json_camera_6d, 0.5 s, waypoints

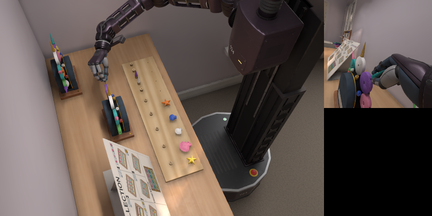R -231 -117 1277, 20 94 27, -50 33 -80, 4, tips 12 29 104, 21 46 106, 5 45 105, -8 36 47, -19 35 43. Base. Camera 1215, 0 -54 -84
{"arm": {"position": [-0.231, -0.117, 1.277], "rotation": [0.842, -0.023, -0.539, -0.502, 0.332, -0.799], "gripper": 0.004, "thumb": [0.012, 0.029, 0.104], "index": [0.021, 0.046, 0.106], "middle": [0.005, 0.045, 0.105], "ring": [-0.008, 0.036, 0.047], "little": [-0.019, 0.035, 0.043]}, "base": [0.000, 0.000, 0.000]}

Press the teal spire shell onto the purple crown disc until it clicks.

{"arm": {"position": [-0.230, -0.111, 1.280], "rotation": [0.842, -0.024, -0.539, -0.502, 0.331, -0.799], "gripper": 0.000, "thumb": [0.015, 0.037, 0.102], "index": [0.019, 0.039, 0.103], "middle": [0.005, 0.043, 0.104], "ring": [-0.008, 0.036, 0.047], "little": [-0.018, 0.035, 0.043]}, "base": [0.000, 0.000, 0.000]}
